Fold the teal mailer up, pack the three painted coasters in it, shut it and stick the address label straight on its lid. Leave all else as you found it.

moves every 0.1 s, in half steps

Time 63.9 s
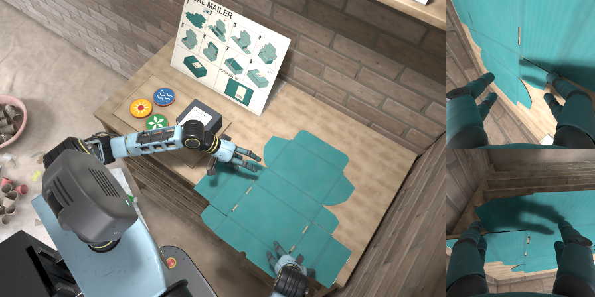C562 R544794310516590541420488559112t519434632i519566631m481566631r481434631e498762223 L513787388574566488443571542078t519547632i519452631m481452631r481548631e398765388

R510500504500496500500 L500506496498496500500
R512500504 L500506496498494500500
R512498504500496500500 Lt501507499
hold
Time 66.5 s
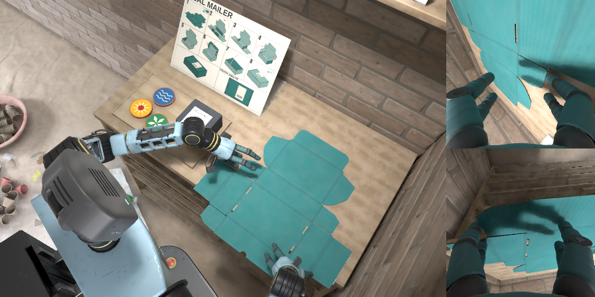C562 R543795308517590540422488561112t519434632i519566631m481566631r481434631e496761221 L513787390573567486444571544077t518545631i519452631m481452631r481548631e398763390

R510498508500494500500 L502502486498494500500
R512498506 Lt501505499
Lt501505500
Lt501505500
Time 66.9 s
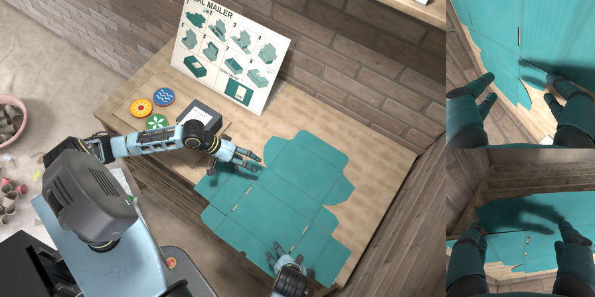C562 R544794310516590541420488559112t519434632i519566631m481566631r481434631e498762223 L513787388573567488443570542078t518546631i519452631m481452631r481548631e398764389

R500500500 L498504498t501505500
hold
Lt501506500
R502498500 L498504498500498498500
R506498502500498500500
R510500504500496500500 L500506496500496500500
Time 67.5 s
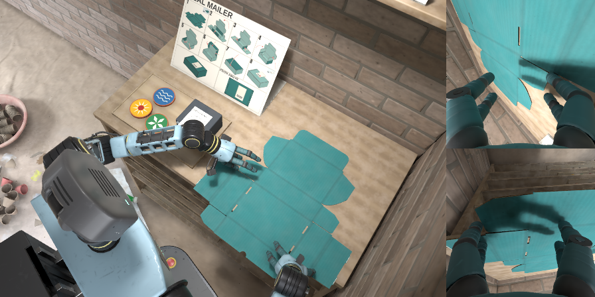C562 R545794310516590541420488559112t519434632i519566631m481566631r481434631e499762223 L513787388574566488443571542078t519547631i519452631m481452631r481548631e398764389

R512500504 L500506496498494500500t501507500
R510500504500496498500
L500506496
Lt501507499
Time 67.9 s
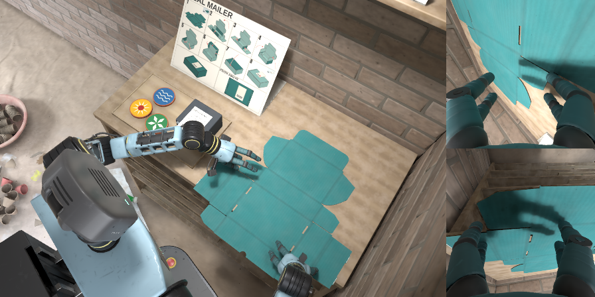C562 R547795310515590541419488557112t519434632i519566631m481566631r481434631e500761224 L513787388574567490442570541079t518547632i519452631m481452631r481548631e398765388

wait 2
L500508496t501508499
R500500500
Re496490502 Le498494492
Re494482500 Le496486488
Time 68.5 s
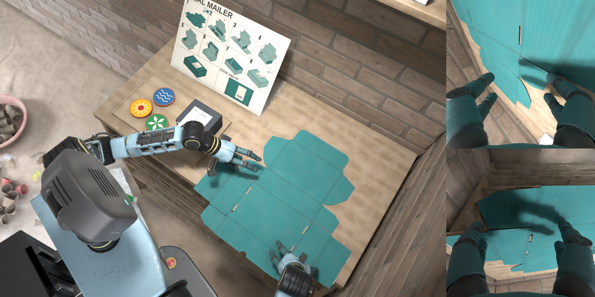C562 R547794310516590541419488557112t519434632i519566631m481566631r481434631e500761224 L513787388574567490442570541079t518547631i519452631m481452631r481548631e398764388

Re492474500 Le494478486
R498502498e490470500 Le494472486
Re488466500 Le494468486
Re488460500 Lt501508498e494462486
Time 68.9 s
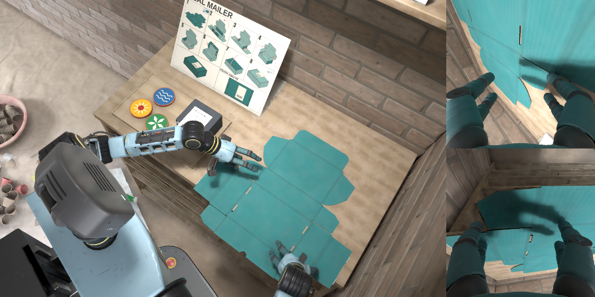C562 R547795310515590541419488557112t519434632i519566631m481566631r481434631e498756224 L514787388574567490442570540080t519548631i519452631m481452631r481548631e398760386

R500500498500500500500e488456502 Le496458486
Re488454502 L498510496e496456486
Re488454504 Le498454486
Re488454506 Le500454486
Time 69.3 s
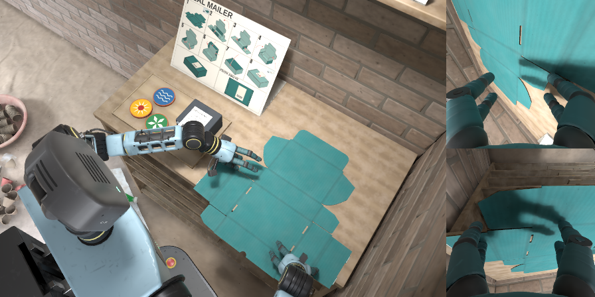C562 R547795310515590541419488557112t519434632i519566631m481566631r481434631e497749224 L514787388574567490442571541080t519548630i519452631m481452631r481548631e397752385

Re488454506 Lt501508500e500454486
Re488454506 Le502454486
R498498500e490454508 L498508496e504454488
Re490456508 Le506454488
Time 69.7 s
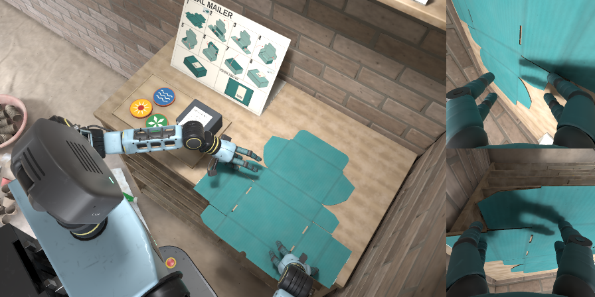C562 R547795310515590541418488557112t519434632i519566631m481566631r481434631e495741225 L514787388574567490442571540080t519548631i519452631m481452631r481548631e398744383

Re492460508 Le506458490
Re494466508 Le506464490
Re496472506 L498508496e504472492
R498498500e496478506 Le504478494
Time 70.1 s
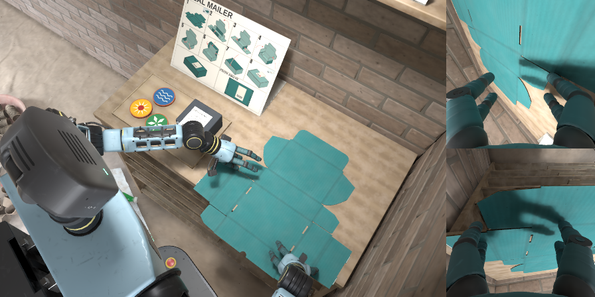C562 R547795310515590541418488557112t519434632i519566631m481566631r481434631e494735227 L514787388574567490442571540080t519548631i519452631m481452631r481548631e398738382

Re498484504
hold
hold
hold
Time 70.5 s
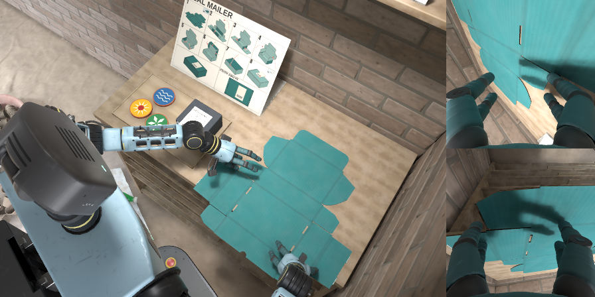C562 R547795310515590541419488557112t519434632i519566631m481566631r481434631e493733227 L514787388574567490442570540080t519548631i519452631m481452631r481548631e399736382

R494478502502500498500 L503498516494502498500
R486462510506500494500 L507492538486502498500
R461464531515502484500 L522492565474504499500t501508499
R436478554523504473500 L537494581464508499500
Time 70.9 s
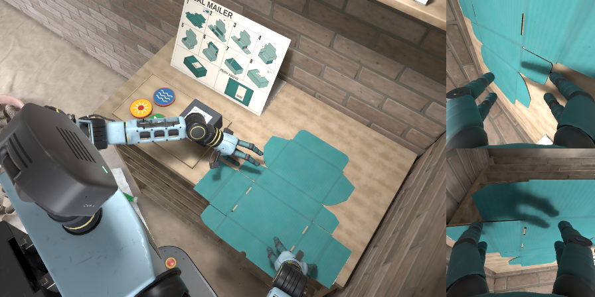C562 R544790313520587545418490557112t519434632i519566631m481566631r481434631e491733226 L516786394573566483442574535083t520552631i519452631m481452631r481548631e401734385

R414490569529506465500e392518507 L551498580464508499500t500504499
R408494573533506463500e373518520 L558498570470506499500t499503499
R406494573533506461500 L553500546482504499500t499502500
R410498569533504463500 L541500525492502498500t499500500
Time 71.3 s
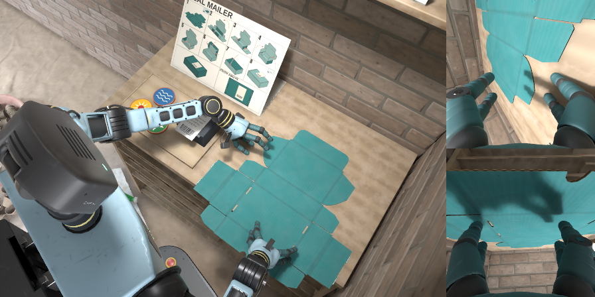C562 R530789326539572558419497559112t519434632i519566631m481566631r481434631e473736228 L525786405572562469443579524085t519553631i519452631m481452631r481548631e418729390

R430508554525502471500 L524500509t499499500
R453522534517502481500 Lt499498500
R475528517
R488528504 Lt500497500
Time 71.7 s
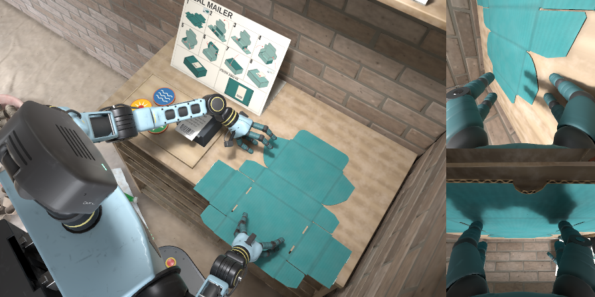C562 R523792332547562563420500559112t519434632i519566631m481566631r481434631e459736234 L527786406572561469443579524083t518551631i519452631m481452631r481548631e423728390

R496522500
R498518498 Lt500497500
Rt500501500
hold
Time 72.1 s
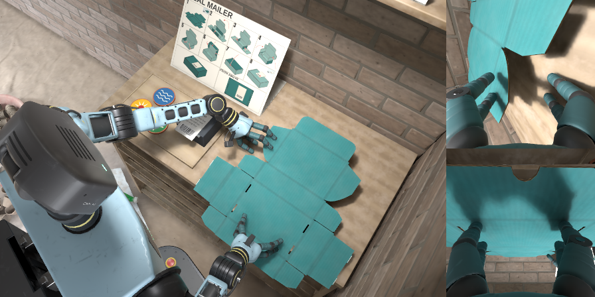C562 R522794332547561564420500560112t518433631i519566631m481566631r481434631e459736235 L527786406573562469443579524080t518548631i519452631m481452631r481548631e423728390

hold
R500502498
R500500498t501501500 L502498496
L518498485
L535498471
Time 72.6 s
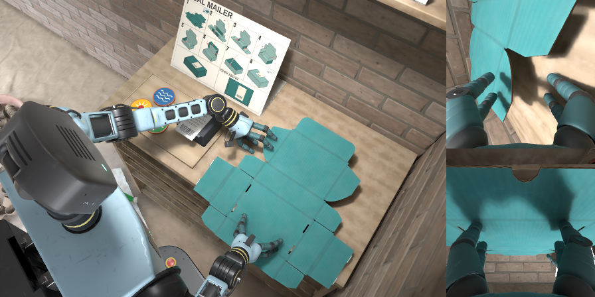C562 R522794332547561564420500559112t518433631i519566631m481566631r481434631e459736235 L528786405573561469443579524080t518548631i519452631m481452631r481548631e423728389

Rt501502500 L549500458
L555500452
L553496454502502498500
L547490455506506498500
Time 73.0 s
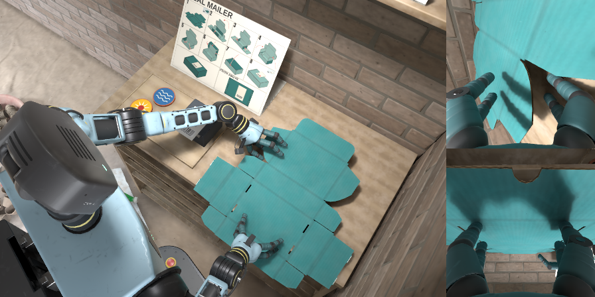C562 R523794332547561564420500559112t519434630i519567631m481566631r481434631e459736235 L536786398573561469444579524080t518548631i519452631m481452631r481548631e430727386

Rt501501501 L531478459514512496500
R498498500 L515470466520516491500
R500484502 L501474474520518491500
R502466506 L495486482518516491500
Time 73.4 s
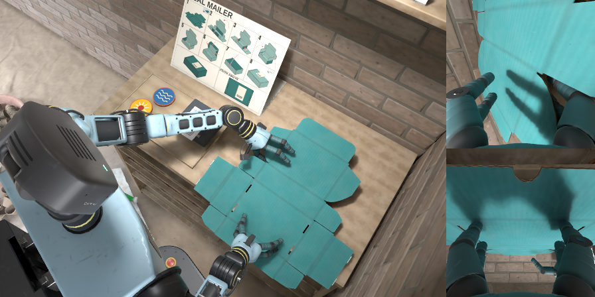C562 R522793332547561563420500559112t519434631i519566631m481566631r481434631e459736235 L540783392572562469449578536080t518548631i519452631m481452631r481548631e431727385

R511460524502500498500 L496494488516516493500
R519466541504500496500t499499500 L496500488514514494500
R526482557506500496500 L494500490514514494500
R528496561506500496500 L494502490514514494500
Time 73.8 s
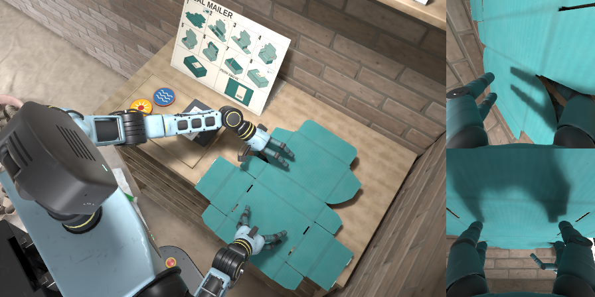C562 R525788338548560564420500559112t519434631i519566631m481566631r481434631e461738238 L540782390572561468455577546080t518548631i519452631m481452631r481548631e430728386

R520514547506500496500e514516548 L494502492514516494500
R511528528e507510534 L494500490514516494500
R502536510e503506522 L494500490514514494500r500501500
R500538500e504504514 L492498488516516493500
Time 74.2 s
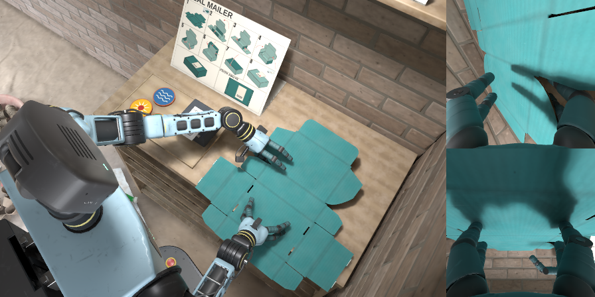C562 R528791344549557566420500560112t518433631i519567631m481566631r481434631e463740244 L539783389571561467463574556080t518548631i519452631m481452631r481548631e429728386

R498532498e502502512 L486492486518520489500
Rt501501500e502502508 L478484485522528485500
R498522498496498500500 L471480481523532481500r500498500
L467478479525536481500t500500501r500497501
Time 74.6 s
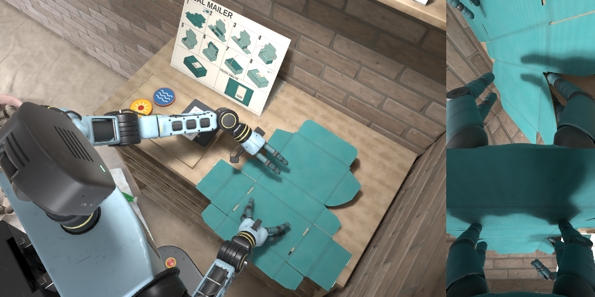C562 R528793344549556567420499560112t517433630i519566631m481566631r481434631e463740245 L535781387571560463477569569080t518548631i519452631m481452631r481551631e425729386

Rt503502501 L467478477523536479500
L467482475523536479500r500496501
Rt504503501 L467482473523536479500r500494501
L467486473523536479500
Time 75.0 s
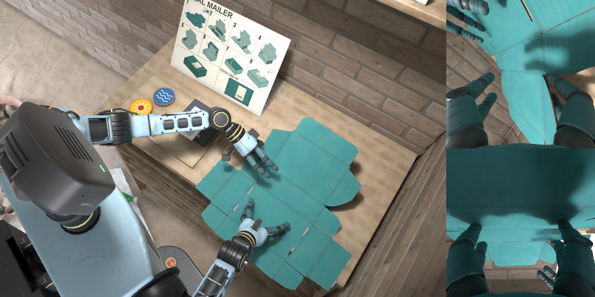C562 R528793344549556567420499560112t517432630i519566631m481566631r481434631e464740245 L530777383570557457500560580080t518548631i519452631m481452631r481552631e419730388

Rt504504502 L467488471523536477500i500502501m500502501r500496501
Rt505504502 L465490469521536477500t500496500i500508501m500508501r500491501
L463492467523536477500t501492500i500514500m500514500r500485501
Rt505505502 L461494463523534477500t501490500i500515499m500515499r500481501
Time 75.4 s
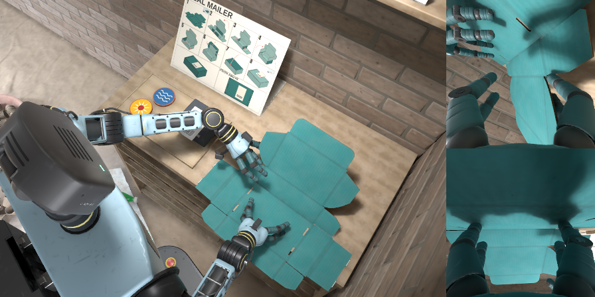C562 R528792344549556567419499559112t518432631i519566631m481566631r481434631e464740245 L524775379569554451524546585073t518547631i519458632m481458632r481553631e413731389

L455498453525532477500t501493500i500508499m500508499r500485501
Ri500501500 L450502442527530479500t501498500i500499500m500499500r500492501
Rt504506502 L444512436527530479500t501501501i500494501m500494501r500498501
L444522434527528479500t501502500i500493500m500493500r500501500
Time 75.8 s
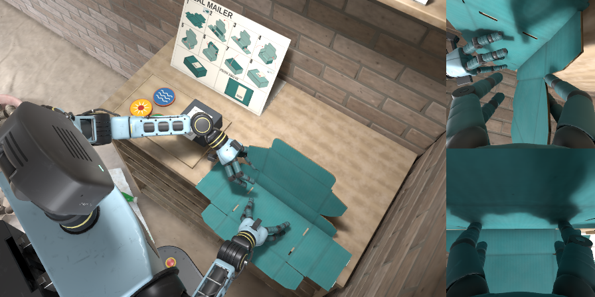C562 R528792344549556567419500559112t518433631i519566631m481566631r481434631e464740245 L515774371568553449544526586065t517545631i519464631m481464631r481545632e404732389

L444534436527528479500t501502500i500494500m500494500r500502500
L448544440527528479500t502496500i500500499m500500499r500497500
Rt505506502 L452554447527528479500i500501500m500501500r500497500
L459554455527526479500t501502500i500493500m500493500r500497500
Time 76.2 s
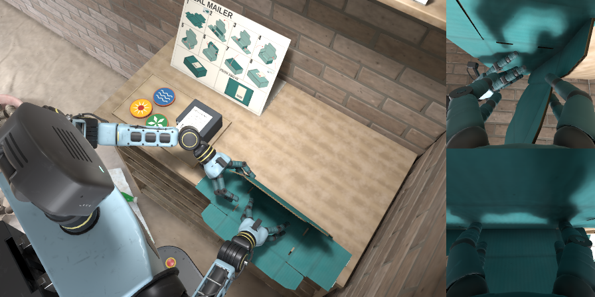C562 R528792344549556567419499559112t518433631i519567631m481566631r481434631e464740245 L506779362568553449559503581068t518544631i519460631m481460631r481552631e395733386

L471544469520518485500r500495500
Rt504506502 Li500492500
Lm500496500r500494501
hold
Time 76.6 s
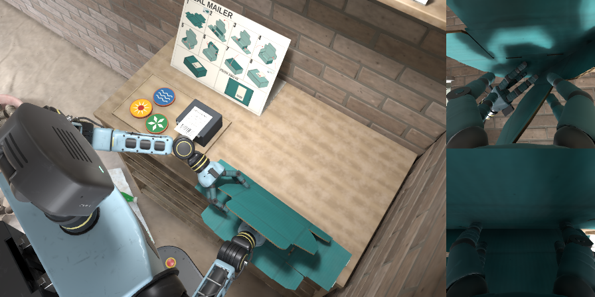C562 R528792344549556567419500559112t518433631i519567631m481566631r481434631e464740245 L502784358567553448565492576079t519548631i519453631m481453631r481550630e393733384

Ri500499501 Lr500494501
Rt505507502 L502502500
hold
Ri500498500
Lr500495501
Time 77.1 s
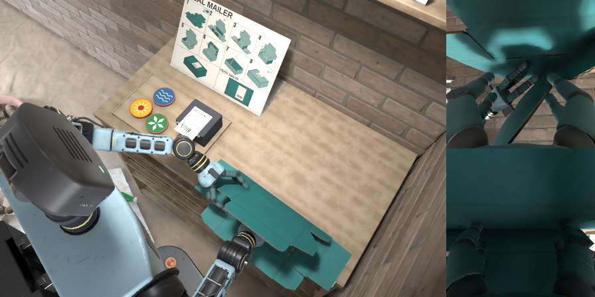C562 R528792344549556567419500559112t519434631i519567631m481566631r481434631e464740245 L502784358567553448565492576080t519548631i519452631m481452631r481549631e393733384

hold
Ri500497501
Rt504507503
hold
Rt504508503 L508492506494498504500
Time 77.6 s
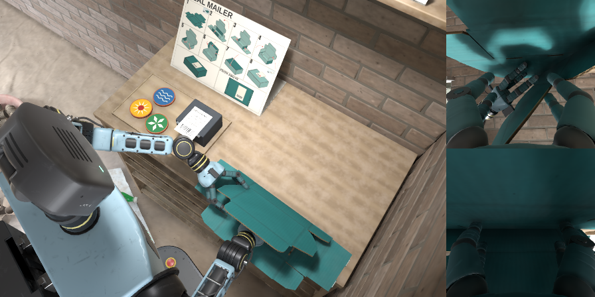C562 R528792344549556567419501559112t519433631i519567630m481566631r481434631e464740245 L502784358567553448565493576080t519548631i519452631m481452631r481548631e393733384

Ri500497502 L520480515486492510500
Ri500496502 L533468529481484519500r500496500
Rt504508502 L541464539477480525500
L545464547477476529500r500498500
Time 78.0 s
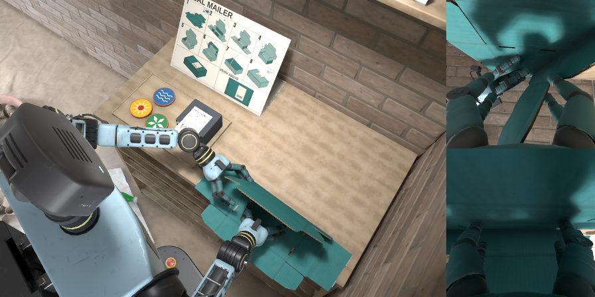C562 R528792344549556567419501559112t519434631i519567631m481566631r481434631e464740245 L507779362566554448558507581079t519548631i519452631m481452631r481545631e396733386

L548470551477476533500
Ri500495502 L546480551481476531500r500499500
L541488547487480528500r500499500
L533496539491482524500r500499500
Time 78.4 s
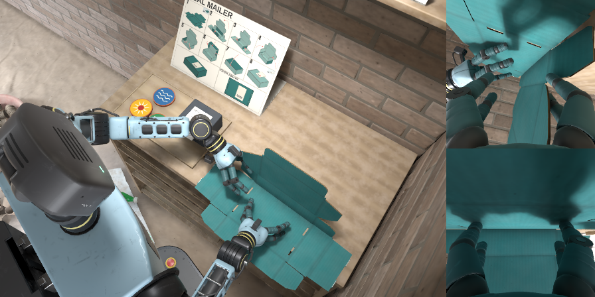C562 R528792344549556567419500559112t519434631i519567631m481566631r481434631e464740245 L514776370563560450544525586078t519546631i519452631m481452631r481547631e404731389

L527500535495486522500t500503500r500499500
Ri500494503 L523504527497488518500r500499500
L519504521498492512500t500504500
L515506518498492510500
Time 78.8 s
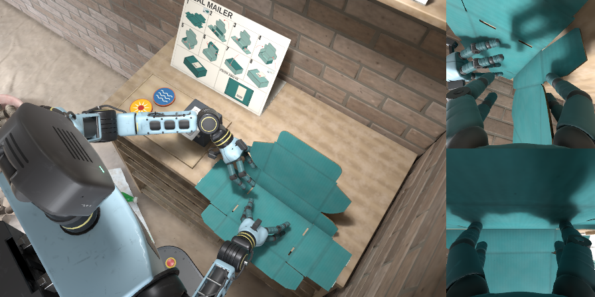C562 R528792344549556567419500559112t519434631i519567631m481566631r481434631e464740245 L518776374560565453536532588078t519546632i519452631m481452631r481547631e410730391

Rt503508503i500493502 L511506516498494508500t500505499r500499500
L510506514500494508500
Rt503509503 L510506512500494508500t500506499r500500499
L510506512500492508500r500501500
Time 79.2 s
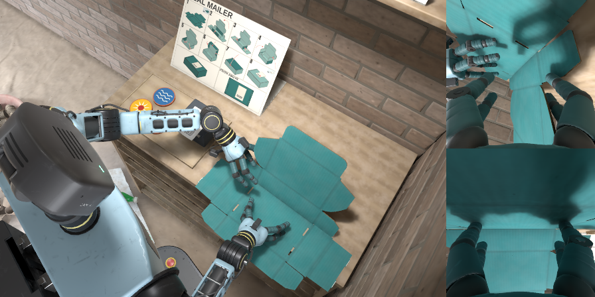C562 R528792344549556567420500559112t519433631i519567631m481566631r481434631e463740245 L519777376558567454531534589078t518546631i519452631m481452631r481548631e412730391

L508506510500492508500t500507499
L508506510500492508500
Ri500493503 L508506510500494508500r500498501
L504506514500492508500t500506499
